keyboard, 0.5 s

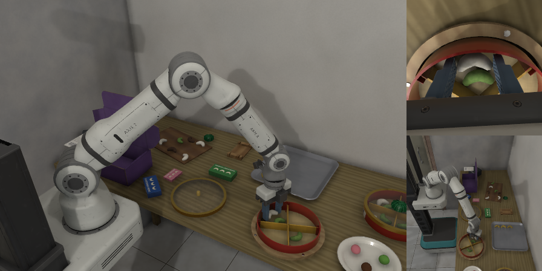R 194 806 850, 1 100 1, 83 -1 56, 46. Base. Camera 835, -2 51 86, 100 4 0

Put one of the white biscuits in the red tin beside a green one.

> f9 z8
